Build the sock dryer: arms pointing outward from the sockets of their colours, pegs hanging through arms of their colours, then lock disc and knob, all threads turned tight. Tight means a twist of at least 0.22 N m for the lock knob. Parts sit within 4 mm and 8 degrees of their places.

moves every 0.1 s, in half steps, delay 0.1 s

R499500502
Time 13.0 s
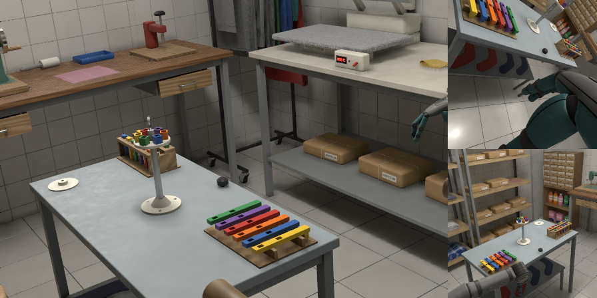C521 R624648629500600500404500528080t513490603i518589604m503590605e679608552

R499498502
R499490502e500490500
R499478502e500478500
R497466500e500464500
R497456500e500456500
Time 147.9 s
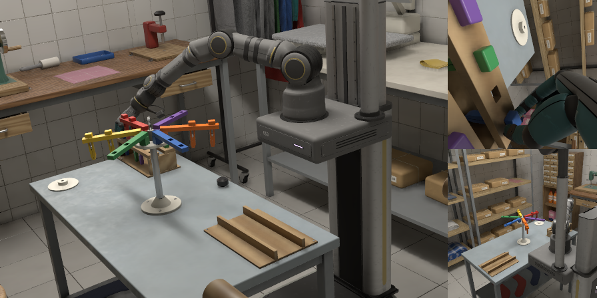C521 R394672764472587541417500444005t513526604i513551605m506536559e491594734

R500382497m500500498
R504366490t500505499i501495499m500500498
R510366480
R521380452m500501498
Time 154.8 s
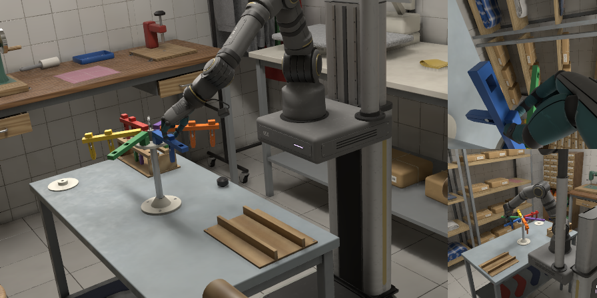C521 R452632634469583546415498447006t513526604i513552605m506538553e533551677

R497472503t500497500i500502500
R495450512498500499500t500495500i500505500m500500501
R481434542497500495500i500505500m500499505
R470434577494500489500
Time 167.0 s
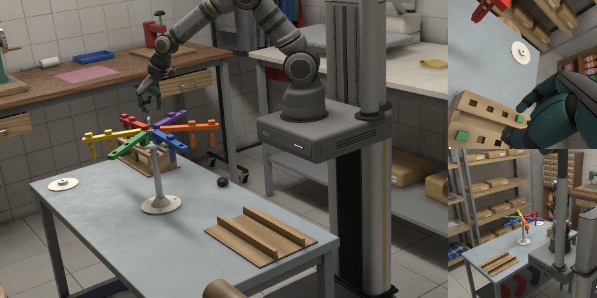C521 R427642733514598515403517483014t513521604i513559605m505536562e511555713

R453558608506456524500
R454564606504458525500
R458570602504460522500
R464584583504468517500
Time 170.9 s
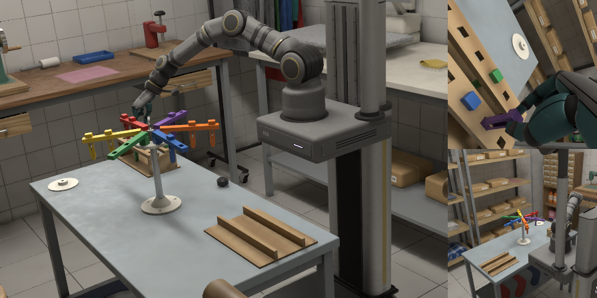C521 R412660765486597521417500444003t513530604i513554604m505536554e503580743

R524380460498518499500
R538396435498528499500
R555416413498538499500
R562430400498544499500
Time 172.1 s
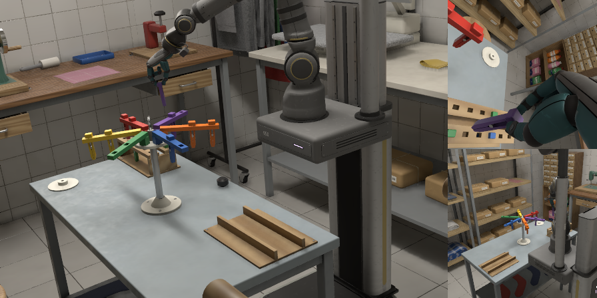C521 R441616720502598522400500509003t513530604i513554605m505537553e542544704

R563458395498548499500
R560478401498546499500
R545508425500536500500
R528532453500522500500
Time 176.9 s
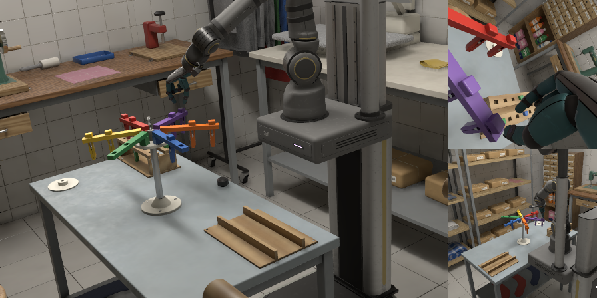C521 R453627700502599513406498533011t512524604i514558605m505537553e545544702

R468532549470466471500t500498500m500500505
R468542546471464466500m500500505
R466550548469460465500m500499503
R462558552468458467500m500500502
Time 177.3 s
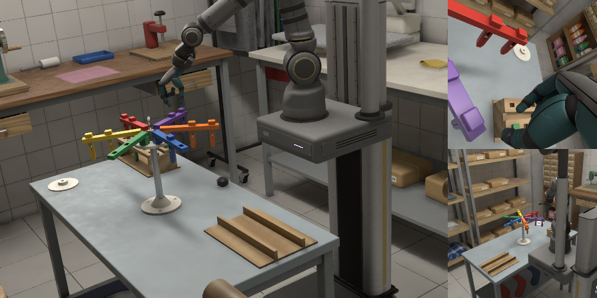C521 R449632709518598496402518512014t513521604i513558605m506537560e535545704

R460566558466454475500e379556562
R460572561464452487500
R463574563459454507500
R467574562457458521500
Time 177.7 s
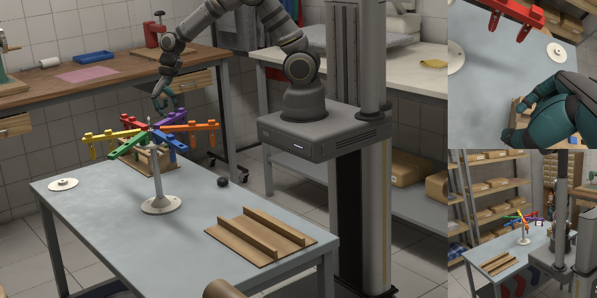C521 R442643718537592484408534481014t513520604i513558605m506536562e514554713

R471576560454464531500
R472580556455468533500
R476590548462474522500
R480594535473478513500
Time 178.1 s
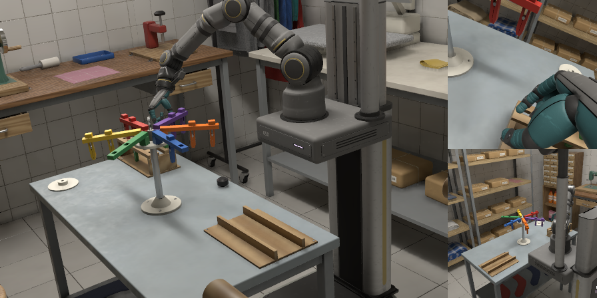C521 R437656728530590467412512453014t513520604i513558605m506536562e504569731

R488586519485486505500
R495566506
R500538500
hold
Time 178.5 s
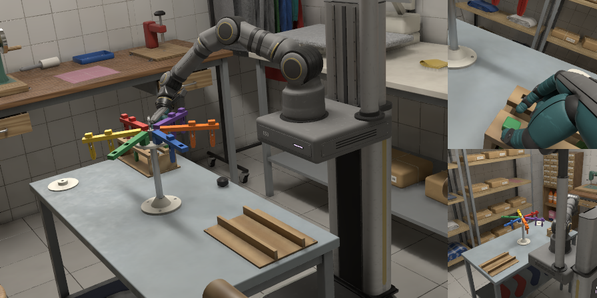C521 R434671733528586458417500444014t513520604i513558605m506536562e498587740

hold
hold
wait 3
R501498498
hold
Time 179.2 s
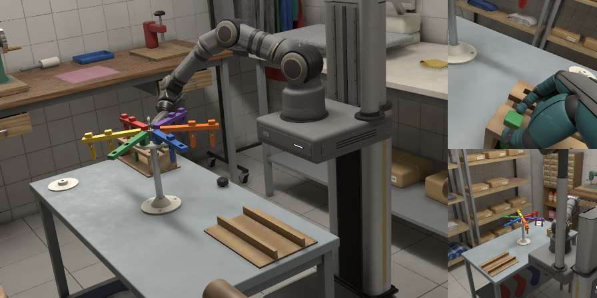C521 R434673733528587459417500444014t513520604i513558605m506536562e498588741

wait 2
Rt500502500i500499500
Rt500504500i500496500
Rt500504500
Rt500504500i500496500
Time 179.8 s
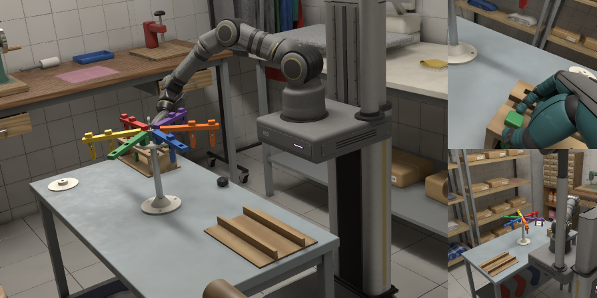C521 R434673733528587459417500444012t513522604i513557605m506536562e498588741

Rt500504500i500496500
Ri500496500
Rt500503500i500496500
Rt499500500i500499500
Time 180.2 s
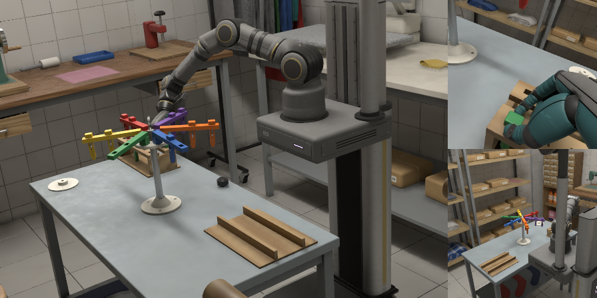C521 R434673733528587459417500444006t513526604i513552606m506536562e498588741

Rt500504499i501496499m500500499
Rt501508497i502492497m500500497
R498496499t501510497i502490497
R498474499m500500497
R500444500t501510497i501490497m500500497
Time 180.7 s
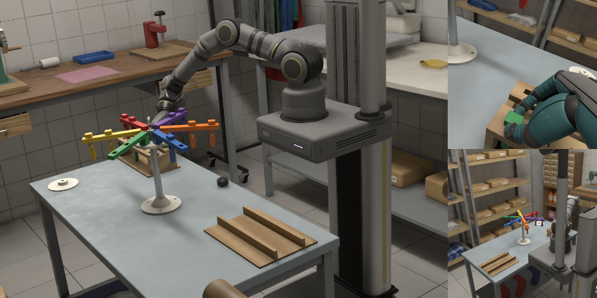C521 R434673733528587459417500444004t513527604i514551605m506537560e498588741

R500408500
R500382497m500500497
R498368490498502499500
R497366476498506499500
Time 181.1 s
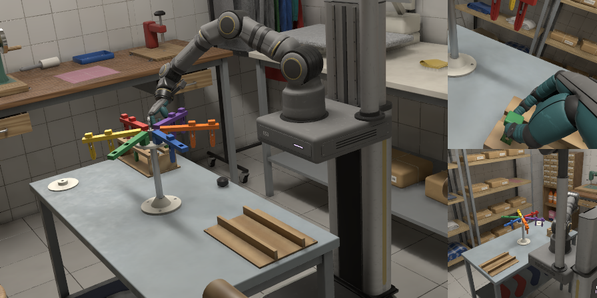C521 R434660733528587459417500444004t513527604i513551605m506537557e501580739

R494374452500514500500m500500498
R490384430500522500500
R487396409500528500500
R485406399500530500500m500501498
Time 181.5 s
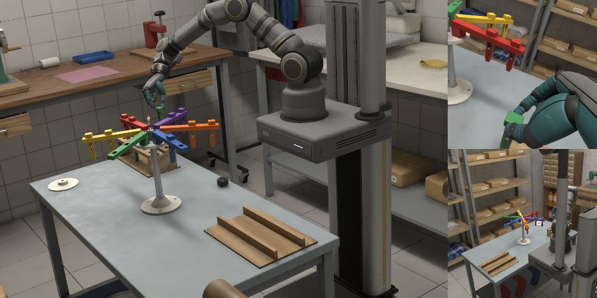C521 R433637726525587457413500450004t513527604i513551605m506537554e508566732

R483412392502532501500
R483416389502532501500
R484422385502534501500
R482428381500534500500
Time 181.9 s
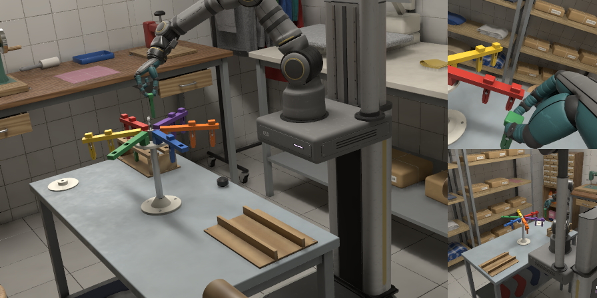C521 R430619705515587453405500470004t513527604i513551605m506538553e519552717

R484438376501534498500
R481448374501534498500
R480458368502534501500
R479468367502536501500
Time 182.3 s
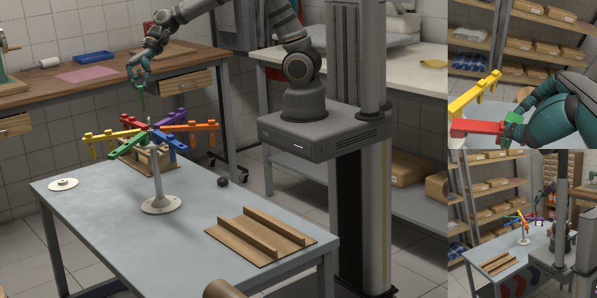C521 R427610686507588452401501488004t513527604i513551605m506538553e525548709

R480478365502536501500
R478486364502536501500
R480492360500534500500
R478496358500534500500
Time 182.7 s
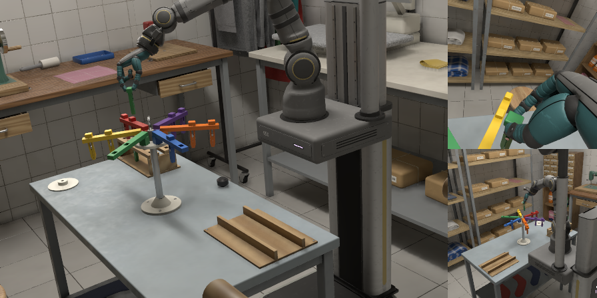C521 R423605663496588453400500509004t513527604i513551605m506538552e526548702

R480498360500534500500
R478504361502534501500
R480518368502532501500
R482532381502530501500
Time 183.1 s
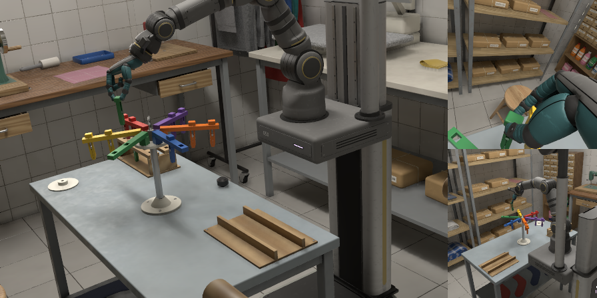C521 R419605635486589456405501531004t513527604i513551605m506538552e518554685

R489548413500522500500
R492552448500514500500
R496540480
R497520495
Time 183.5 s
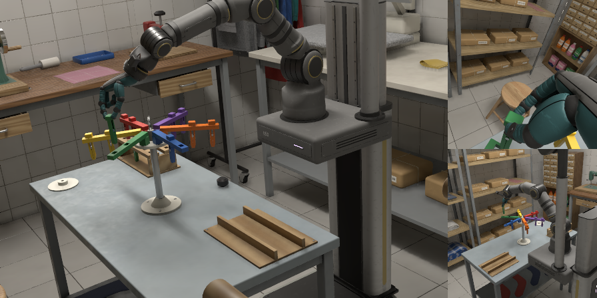C521 R417612621481589459409501542004t513527604i513551605m506538552e515560675

hold
Rt502510498
hold
hold
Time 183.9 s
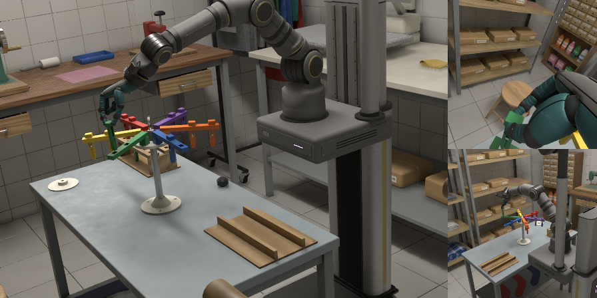C521 R417615620481589459410500543004t513527604i513551605m506538552e514561674

hold
hold
R499500504
hold
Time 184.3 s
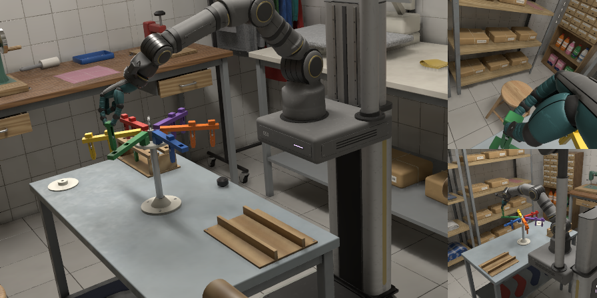C521 R417615620481589459410500543004t514528605i513551605m506538552e514561674

hold
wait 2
R498500499
R498502499
R498506499
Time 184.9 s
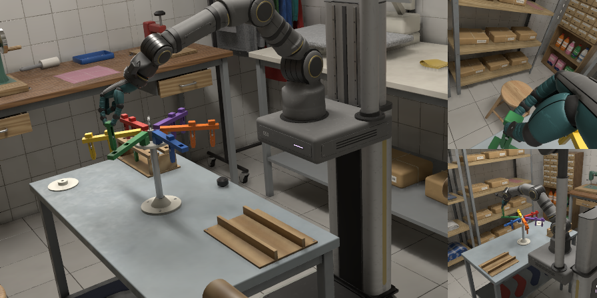C521 R416615620481589459410500543004t514528605i513551605m506538552e514561674

R500508500
R499512502
R499514502
R499512502
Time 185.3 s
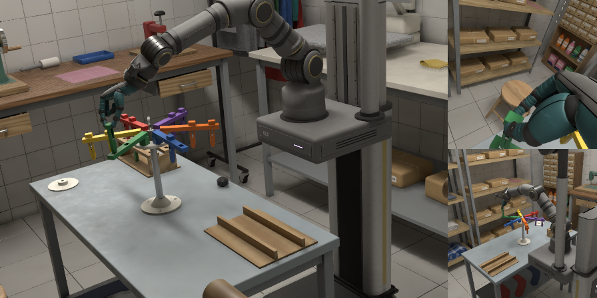C521 R416616620481589459410500543004t514528605i513551605m506538552e514562674

hold
hold
hold
R500518503
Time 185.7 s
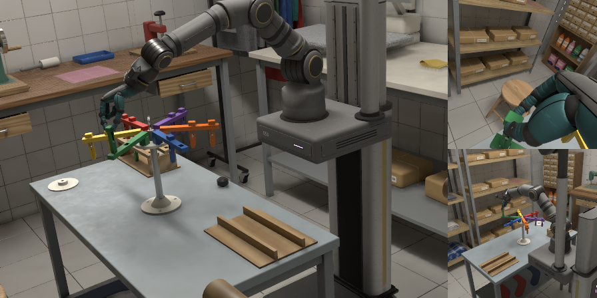C521 R416618620481589459410500543004t514528605i513551605m506538552e514562673

R500538503
R502558504
R500564503
R502560504
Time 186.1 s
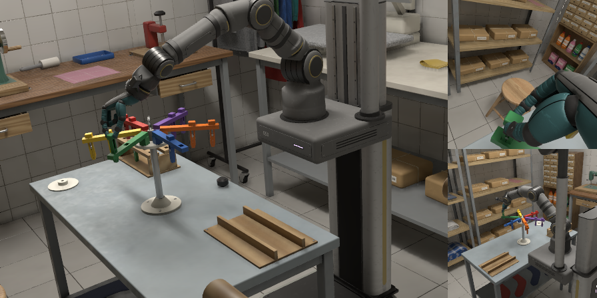C521 R417625620481589459410500543004t514528605i513551605m506538552e514563672

R499548504
R500528503
hold
hold
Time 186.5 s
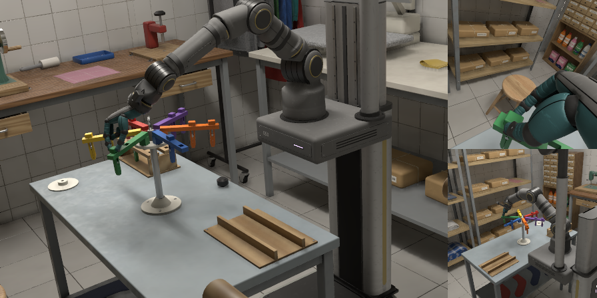C521 R417633621481589459410500543004t514528605i513551605m506538552e513565670

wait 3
Rt500505499i500495499
R499498502t500499500i500499500
R499496502i500501500
R499492502t500498500i500501500
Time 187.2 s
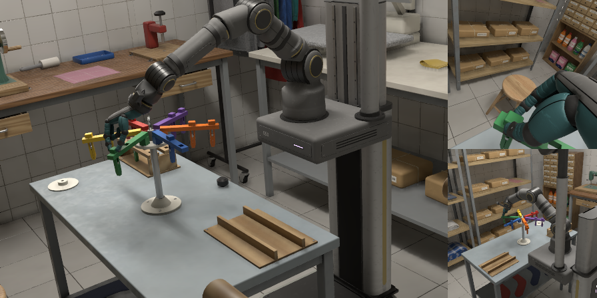C521 R417633621481589459410500543005t514527605i513552606m506538552e513565670

R499472504t500498500i500502500
R499450513t500497500i500503500
R496434544503504497500t500495500i500505500m500499504
R492434581507508495500m500498506
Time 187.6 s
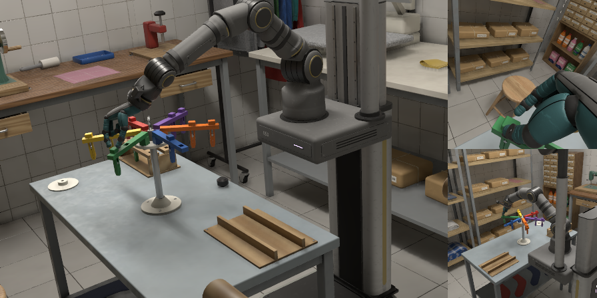C521 R417629621481589459410500543009t513524605i513554606m506538552e514564671

R489452615511512494500m500498506
R487474633512514495500m500500505
R486492640512516492500m499501504
R486498640512516492500
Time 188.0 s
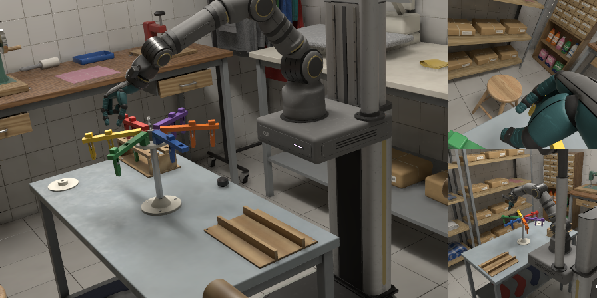C521 R415620638481591464412500548014t513520605i513558606m506536559e516558679

R486498640512516492500
R486500640512516492500m500500501
R486502640512516492500
R486508640512516492500
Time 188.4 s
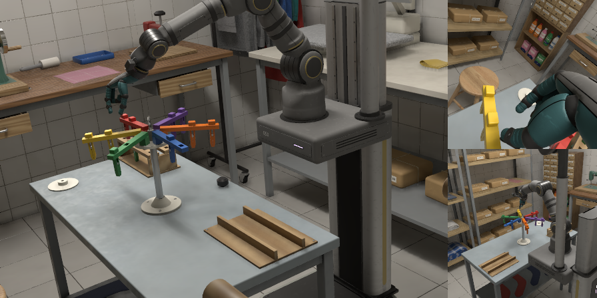C521 R413619663482595473417501556015t513520605i513559606m505536562e516555686

R488516638511516491500
R487526635511516491500
R486536634511516491500
R486546631511516491500
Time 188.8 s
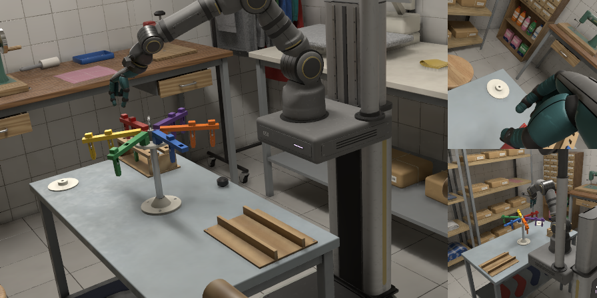C521 R411622688485597481423501564015t513520605i513559606m505536562e514554691

R487556627511516491500e461522527
R488564623511516491500
R489572618511516491500
R489578615511516491500
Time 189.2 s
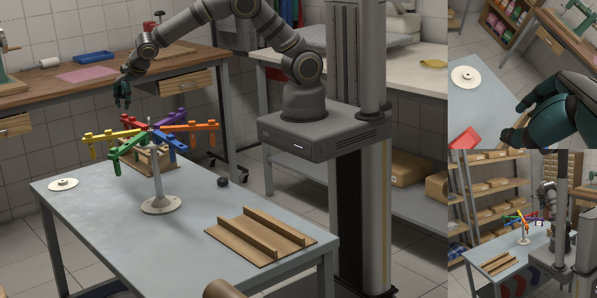C521 R408631711489599488430501571015t513520605i513559606m505536562e507558695

R487584611509516489500
R489586610509516489500
R490590606509514489500
R491594598508514491500
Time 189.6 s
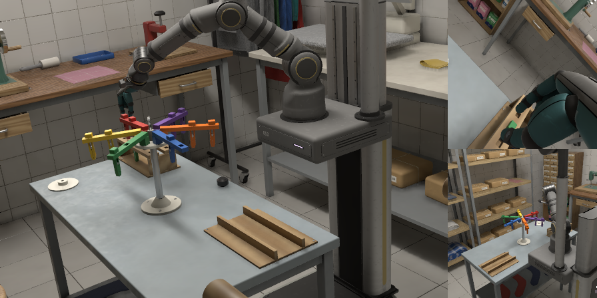C521 R407646731495600495437501578015t513520605i513559606m505536562e498567700

R491602583507510492500
R493606563505508494500
R497594537
R498572514
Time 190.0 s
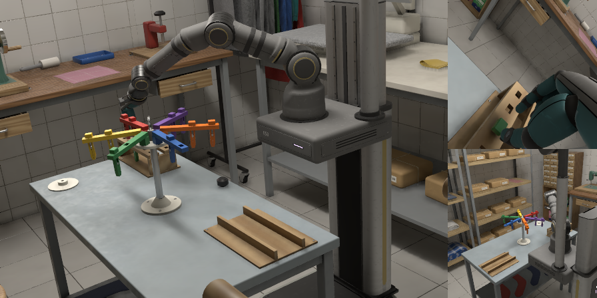C521 R405663747500600499443501582015t513520605i513559606m505536562e489580705

R500542503
hold
hold
hold
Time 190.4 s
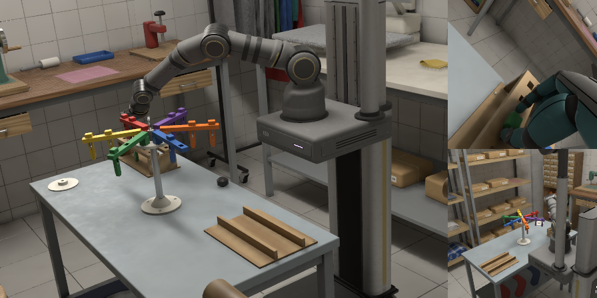C521 R405673749500600500443500582015t513520605i513558606m505536562e486587706

hold
Rt499500500
R501500498
R500500497500502500500
hold
R500500497
Ri499500499
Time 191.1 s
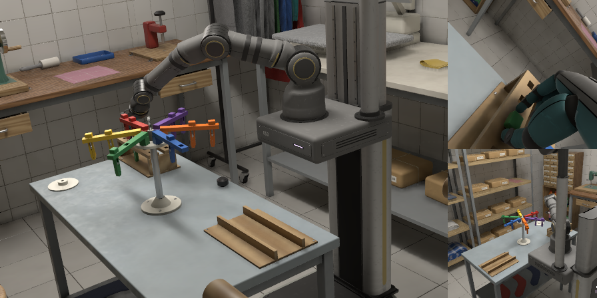C521 R405673749500600500444500583015t512520605i513559606m505536562e486587705

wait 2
R500500500t500506499i500496500
Rt500506500i500497501
Ri500497501
Rt500504500i500495500
